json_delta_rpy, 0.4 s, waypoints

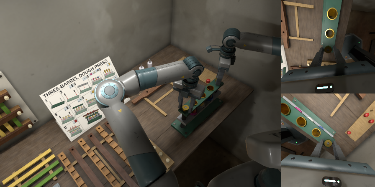R 625 -235 186, 0 0 -100, 83 -56 0, 41. L 508 10 185, 0 0 -100, -76 -65 0, 42. Base. Camera -39 345 997, 65 -14 -75, -28 -96 -6

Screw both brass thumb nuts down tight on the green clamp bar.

{"right": {"position": {"x": 0.5, "y": -0.1, "z": -0.6}, "rotation": {"roll": -0.4, "pitch": 0.1, "yaw": 57.0}}, "left": {"position": {"x": 0.2, "y": 0.1, "z": -0.4}}}
